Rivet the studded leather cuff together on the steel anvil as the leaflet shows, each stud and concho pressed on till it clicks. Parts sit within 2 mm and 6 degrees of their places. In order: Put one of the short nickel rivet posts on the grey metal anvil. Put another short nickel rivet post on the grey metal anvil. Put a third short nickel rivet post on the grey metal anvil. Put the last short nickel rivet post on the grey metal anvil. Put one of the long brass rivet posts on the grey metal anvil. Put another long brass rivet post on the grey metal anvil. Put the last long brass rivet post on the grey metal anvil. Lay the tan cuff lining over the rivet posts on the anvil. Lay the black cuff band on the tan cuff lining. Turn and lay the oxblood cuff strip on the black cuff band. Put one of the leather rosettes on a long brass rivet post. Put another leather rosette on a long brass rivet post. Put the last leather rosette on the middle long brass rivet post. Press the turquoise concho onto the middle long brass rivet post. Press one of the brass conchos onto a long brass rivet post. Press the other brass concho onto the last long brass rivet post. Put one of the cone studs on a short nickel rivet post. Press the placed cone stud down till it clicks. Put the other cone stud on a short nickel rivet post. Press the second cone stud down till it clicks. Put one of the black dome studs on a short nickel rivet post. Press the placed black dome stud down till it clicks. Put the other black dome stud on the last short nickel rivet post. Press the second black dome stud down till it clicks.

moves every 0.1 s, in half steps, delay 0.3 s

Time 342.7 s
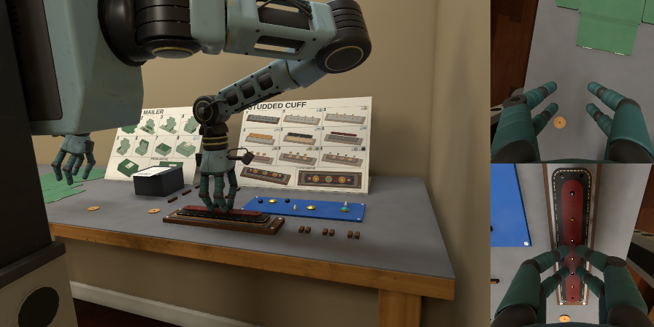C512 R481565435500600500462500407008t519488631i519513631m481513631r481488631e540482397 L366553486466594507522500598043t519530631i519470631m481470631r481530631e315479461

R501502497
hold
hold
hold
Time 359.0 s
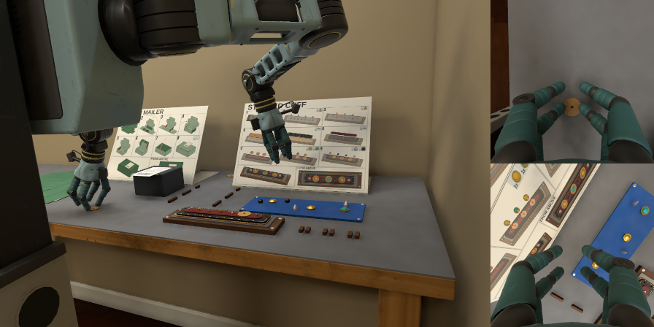C512 R521546481524597504518500402026t519479631i519521631m481521631r481479631e535470410 L380570476469594513538500592019t519518631i519482631m481482631r481518631e327489470

Lt500495500i500505500m500499500r500500499
Lt500495500i500505500r500500499
Lt500495500i500505500
Lt500496500i500505500
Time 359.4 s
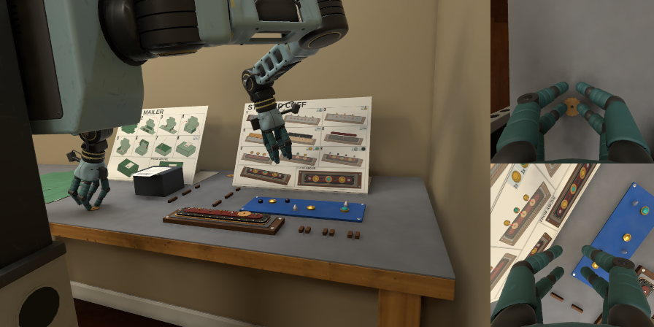C512 R521546481524597504518500402026t519479631i519521631m481521631r481479631e535470410 L380570476469594513538500592004t519510631i519489631m481485631r481515631e327489470

Lt500498499i500504498m500504499r500496499
Lt500496497i500508495m500509497r500491497
Lt500499499i500503498m500505499r500495499
Lt500499499
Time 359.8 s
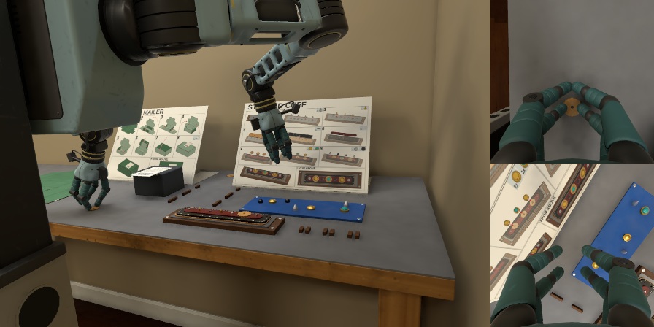C512 R521546481524597504518500402026t519479631i519521631m481521631r481479631e535470410 L380570476469594513538500592000t519506631i519494631m481485631r481515631e327489470

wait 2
L499498498
L499494498
L499488498
L499478498
L499468498
L501460497
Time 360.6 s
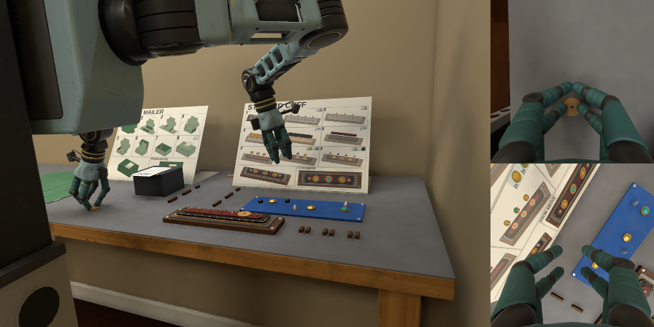C512 R521546481524597504518500402026t519479631i519521631m481521631r481479631e535470410 L380570475469594513538500592000t519507630i519493631m481485631r481515631e327489470

L510458494
L523460488
L554462476e552496531
L585464466
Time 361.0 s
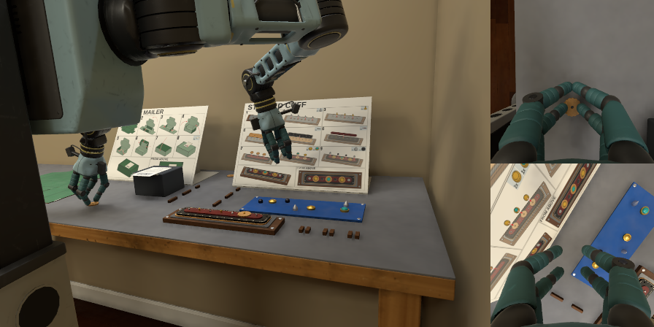C512 R521546481524597504518500402026t519479631i519521631m481521631r481479631e535470410 L381564475469594513538500592000t519507630i519493631m481485631r481515631e326487470

L608474455
R502500499 L618486451
L621494449
L622498446e637524521
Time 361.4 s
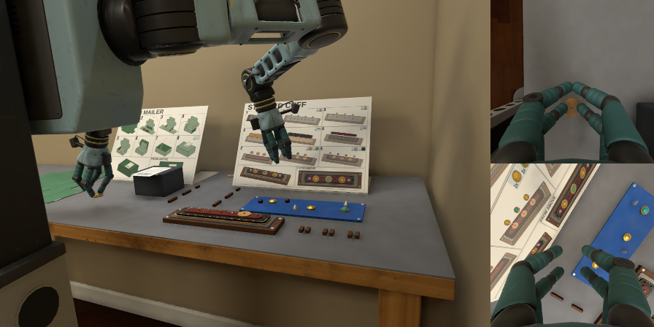C512 R521546481524597504518500402026t519479631i519521631m481521631r481479631e535470410 L390559472468594513539500592000t519507630i519493631m481485631r481515631e337487476

L622498446e642506513
L621498449e640500503
L621500449499502498500e636498492
L621500449e634490481
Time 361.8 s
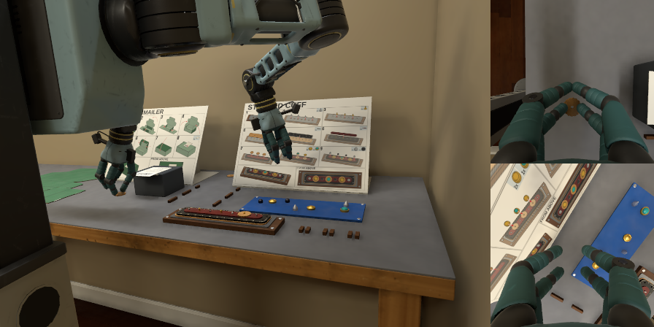C512 R521546481524597504518500402026t519479631i519521631m481521631r481479631e535470410 L410558464468594513538500592000t519507630i519493631m481485631r481515631e360491480

L619500450e629492470
L619500450e623496459
L619500450
L618502451501502497500
